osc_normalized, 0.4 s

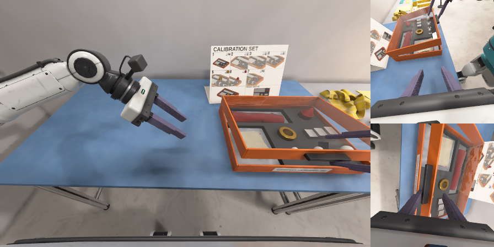R 337 -453 143, 54 -1 -84, 84 -2 54, 68. L 404 12 178, -1 -71 -71, -100 2 0, 59. Base. Head 0 48. Camera 148 0 472, 67 0 -74, 0 -100 0

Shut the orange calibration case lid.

[-0.014, 0.004, -0.104, 0.002, -0.039, 0.002, -0.05, 0.000, 0.000, 0.000, 0.000, 0.000, 0.000, 0.08, 0.000, 0.000, 0.000, 0.000, 0.000]
